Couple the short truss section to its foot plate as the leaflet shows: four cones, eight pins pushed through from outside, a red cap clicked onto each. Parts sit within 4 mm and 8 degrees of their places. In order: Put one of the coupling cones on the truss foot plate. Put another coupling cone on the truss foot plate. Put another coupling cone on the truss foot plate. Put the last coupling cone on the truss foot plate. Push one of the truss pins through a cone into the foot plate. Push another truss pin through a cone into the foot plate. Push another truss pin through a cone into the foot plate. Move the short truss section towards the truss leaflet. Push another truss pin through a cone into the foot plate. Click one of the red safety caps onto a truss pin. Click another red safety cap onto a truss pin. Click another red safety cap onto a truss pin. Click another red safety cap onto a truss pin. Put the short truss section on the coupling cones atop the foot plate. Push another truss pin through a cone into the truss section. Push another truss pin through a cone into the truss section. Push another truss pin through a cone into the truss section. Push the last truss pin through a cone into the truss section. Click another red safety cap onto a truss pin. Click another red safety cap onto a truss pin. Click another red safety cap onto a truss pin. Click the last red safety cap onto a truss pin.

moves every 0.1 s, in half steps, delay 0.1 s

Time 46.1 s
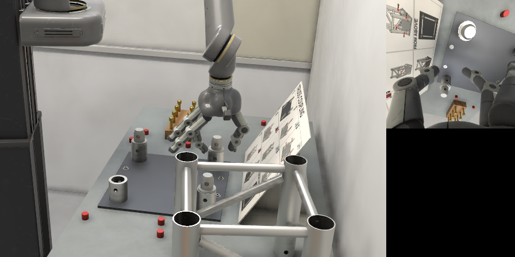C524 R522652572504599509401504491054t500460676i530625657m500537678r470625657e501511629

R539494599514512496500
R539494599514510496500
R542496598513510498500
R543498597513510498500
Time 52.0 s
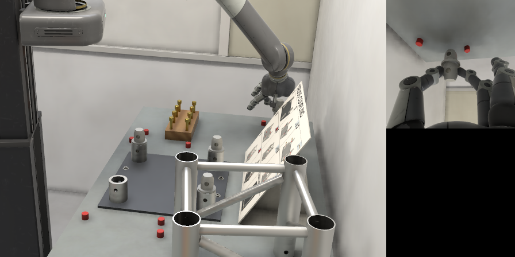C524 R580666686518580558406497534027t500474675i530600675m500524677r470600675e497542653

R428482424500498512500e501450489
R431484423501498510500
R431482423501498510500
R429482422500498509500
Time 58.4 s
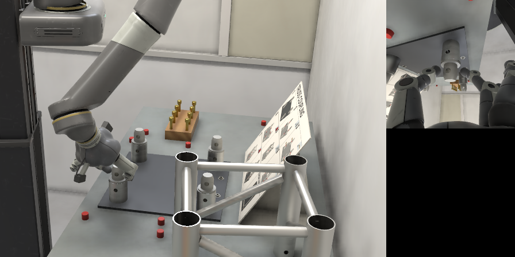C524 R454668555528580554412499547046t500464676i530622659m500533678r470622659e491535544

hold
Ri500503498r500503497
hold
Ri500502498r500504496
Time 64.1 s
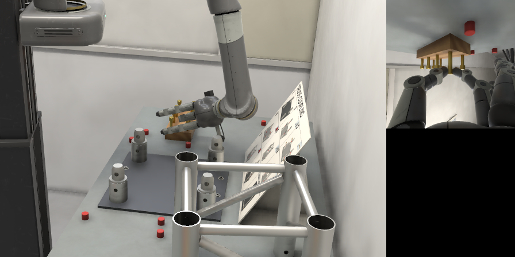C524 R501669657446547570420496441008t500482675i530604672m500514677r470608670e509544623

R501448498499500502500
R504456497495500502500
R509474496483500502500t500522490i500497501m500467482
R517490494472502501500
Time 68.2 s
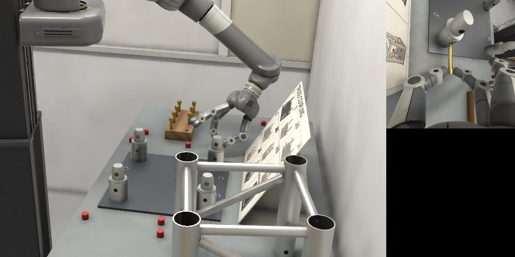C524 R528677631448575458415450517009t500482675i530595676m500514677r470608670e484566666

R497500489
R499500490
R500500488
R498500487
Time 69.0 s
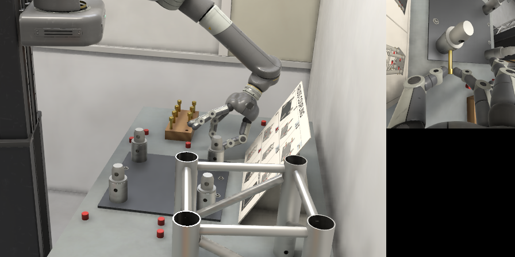C524 R527677626448575458415450517009t500482675i530595676m500514677r470608670e485566666

hold
Rt500523489m500468483
hold
R498500492
R497500480
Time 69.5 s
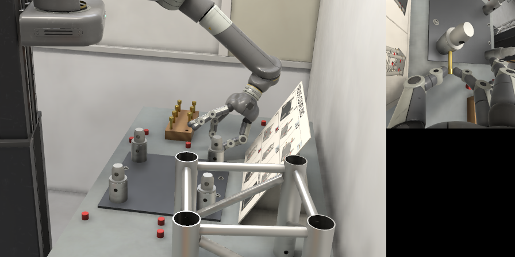C524 R527677626448575458415450517009t500482675i530595676m500514677r470608670e485566666

R497498473
R495498472
R494500474t500512495m500483493
R496500477t500499500m500499500
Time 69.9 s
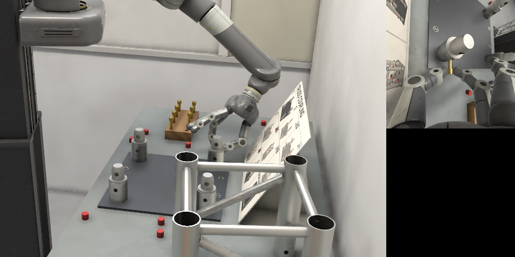C524 R526677620448575458415450517009t500482675i530595676m500514677r470608670e485565665

R498498483t500498500m500501500
Rt500497500m500502500
R499500497t500497500m500503500
Rt500495500i500508496m500506500r500505497
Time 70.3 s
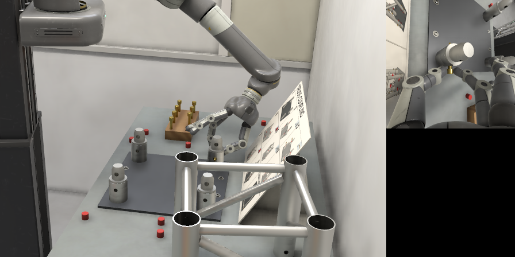C524 R525677617448575458415450517014t500479675i530595676m500517678r470608670e486565665

R501500503i500519490m500506500r500508494
R503500511i500520488r500506495
R503500520t500498501i500516489r500511491
R503500524i500512491r500511491
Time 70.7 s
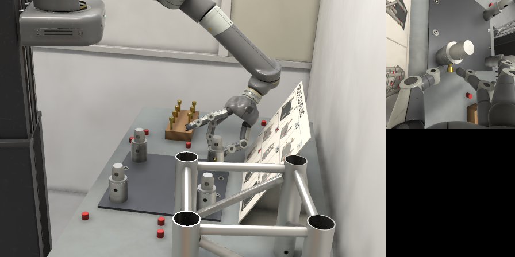C524 R526677618448574458415450517024t500475675i530611668m500522678r470612668e486565665

R503500520t500507501i500510492m500492501r500513489
R500500512t500502499i500505495m500497499r500509492
R500500504t500512496i500499501m500483494r500503497
Rt500505500i500501499m500495500r500505496
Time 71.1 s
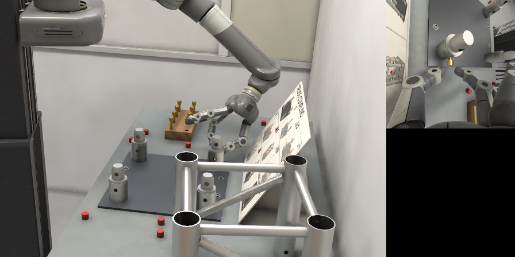C524 R526677623448574458415450517017t500478675i530623658m500518677r470620661e485565665

Rt500503501m500499502
R502500496t500501502m500502503
R499500493t500502500m500496499r500503497
R497500489t500512495i500499501m500480491r500499501
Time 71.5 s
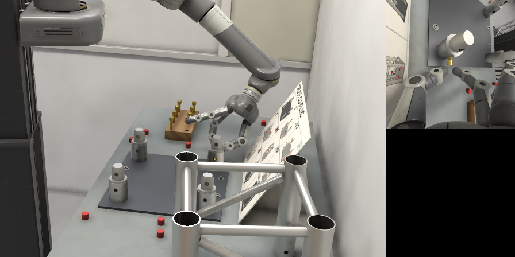C524 R526677622448574458415450517008t500483676i530622659m500514678r470622659e485565665

R498500487t500503499i500502498m500495498r500502498
R500500488t500508497i500499500m500490496r500499500
R499498490t500498501i500504496m500507503r500504496
Rt500498502
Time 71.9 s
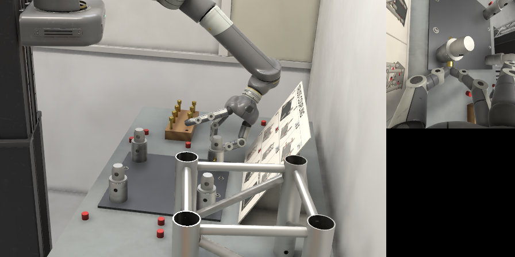C524 R526677620448575458415450517000t500487674i530619662m500506675r470619662e485565665

R499500497i500506494r500503497
Rt500499501i500503497m500505502r500503497
Ri500503497m500502501
R502498505t500491500i500503497m500509501r500503497
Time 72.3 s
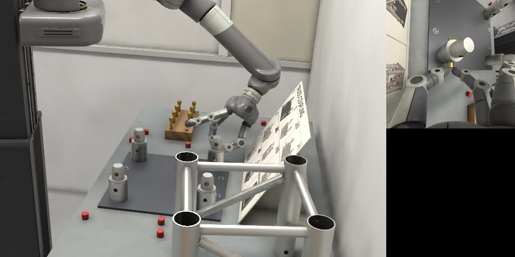C524 R526677619448575458415450517005t500485676i530619662m500513678r470618663e485565665

R502496517t500484500i500503497m500512500
R497492526507498499500t500487500i500503497
R489488533516498500500t500494500i500503497r500505496
R480486532525498500500r500506495
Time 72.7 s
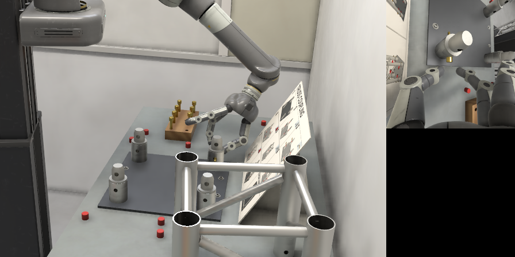C524 R525676624448576461415450514029t500472676i530616664m500524678r470616665e485564666

R473484528534496500500i500505496r500505496
R469484527537496500500i500506495r500505496
R468484526537496500500r500505496
R468486526537496500500i500505496r500505496
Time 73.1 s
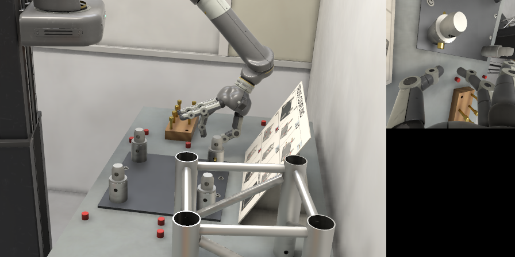C524 R519673631449584479414448499030t500472676i530618663m500525678r470621661e485550669

R469486527537496500500i500505496e513444484
R470486525537496500500i500505496e518446476
R468486526538496501500i500503497e522452469
R469486524538496501500r500502498
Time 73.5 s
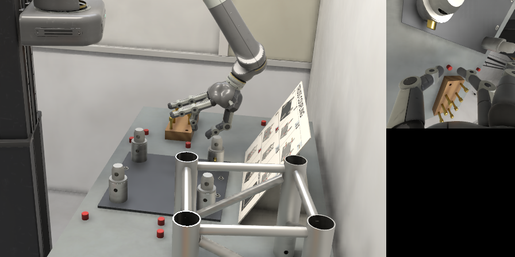C524 R512670637450587502415452481030t500472676i530623659m500525678r470623659e488537666

R470486525537496500500
R469486527536496501500
R468486526538496502500
R469488524538496501500r500503497
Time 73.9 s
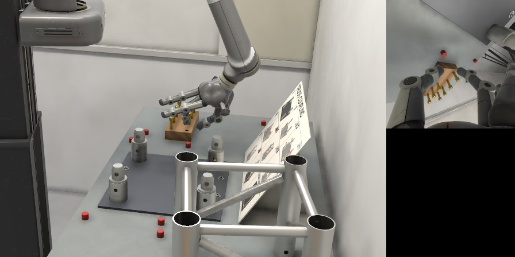C524 R505667643450583524416459465030t500472676i530624657m500525678r470623659e492528657

R470488525537496500500
R469488527537496500500
R469488527538498501500
R469488524538496502500
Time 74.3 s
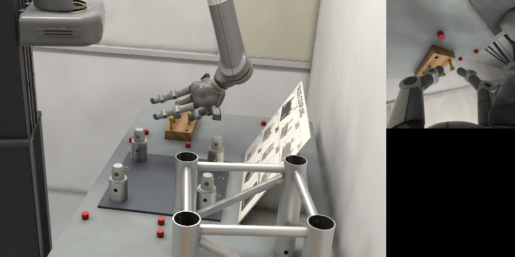C524 R498664650449573545417472452030t500472676i530624657m500525678r470622659e498524646

R469488524538496502500
R468490528538496501500
R469490527537496500500
R474496522532496499500
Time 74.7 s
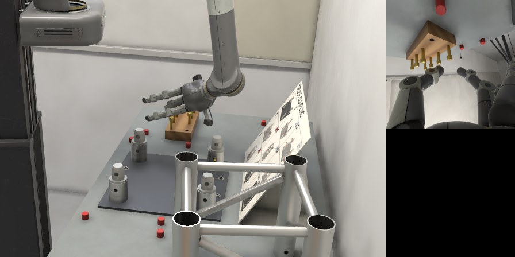C524 R492662655447560560419484444030t500472676i530624657m500525678r470622659e504526633

R480510516525498500500
R487520511515498501500
R494522503
R497518501502500501500
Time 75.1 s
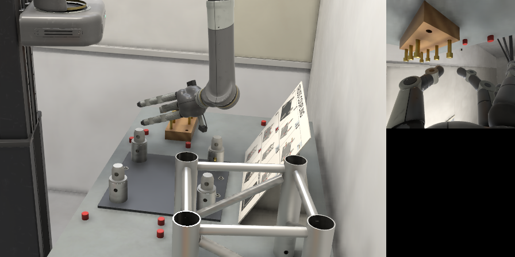C524 R487663660445547569420496440030t500472676i530624657m500525678r470622659e508533625

R498510499
hold
hold
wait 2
R503510499
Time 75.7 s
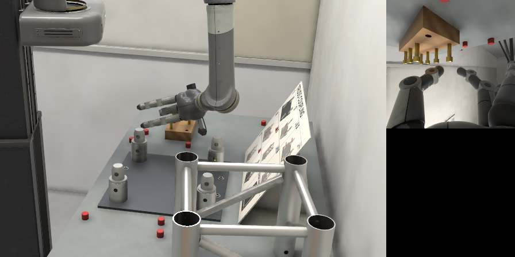C524 R487665660445547570420496440030t500472676i530624657m500525678r470622659e508536625

R504520497
R504526497
R503526499t500505500m500496500r500502498
R500520500t500513500m500488500
